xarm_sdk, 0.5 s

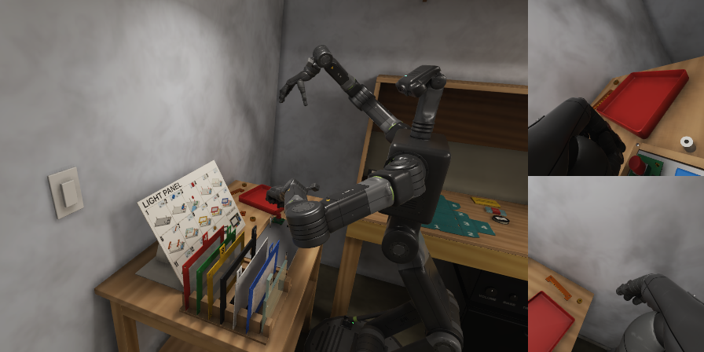R 519 -161 474, 0 0 -100, 100 0 0, 96, tips 15 -12 123, 21 106 124, 4 106 125, -13 107 122, -28 104 102. L 444 85 78, 19 -27 -94, -74 59 -32, 0, tips 23 -47 81, 17 -50 125, 6 -43 78, -10 -40 70, -24 -38 63. Base. Camera 31 1109 656, 40 -84 -37, -89 -45 6
right.set_servo_cartesian([519.4, -161.0, 474.2, 180.0, 0.0, 90.0])
right.set_gripper_position(850)
right.move_thumb(15.0, -12.0, 123.1)
right.move_index(21.1, 105.6, 124.2)
right.move_middle(3.9, 106.3, 125.3)
right.move_ring(-12.5, 106.7, 121.6)
right.move_little(-28.2, 104.4, 102.2)
left.set_servo_cartesian([444.3, 85.3, 78.4, -161.0, -5.2, -130.1])
left.set_gripper_position(0)
left.move_thumb(22.9, -46.6, 80.8)
left.move_index(17.0, -50.5, 125.4)
left.move_middle(6.1, -43.4, 78.1)
left.move_ring(-9.6, -40.0, 69.7)
left.move_little(-23.5, -38.0, 63.5)
base.move(0.0, 0.0, 0.0)

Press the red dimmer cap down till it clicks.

right.set_servo_cartesian([519.6, -161.2, 474.1, 180.0, -0.1, 90.0])
left.set_servo_cartesian([442.6, 85.7, 54.3, -160.6, -5.3, -129.6])
left.move_thumb(21.3, -43.8, 80.7)
left.move_index(17.0, -47.5, 124.4)
left.move_middle(5.7, -43.2, 74.8)
left.move_ring(-9.9, -39.6, 66.7)
left.move_little(-22.4, -38.2, 59.8)
